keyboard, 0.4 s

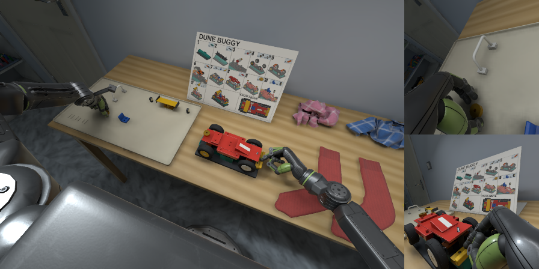R 219 562 292, -80 52 28, 8 -37 93, 0, tips 21 44 80, 18 41 121, 6 43 75, -10 40 66, -22 39 60. L -450 606 560, 0 100 -1, 43 0 -90, 32, tips 15 -23 124, 24 -70 125, 6 -70 125, -10 -40 66, -22 -39 59. Base. Head 22 55. Camera 625, 0 82 58, 100 0 0

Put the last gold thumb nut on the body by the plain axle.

L> x13 thumb 0 -7 0 index 0 9 0 middle 1 8 0
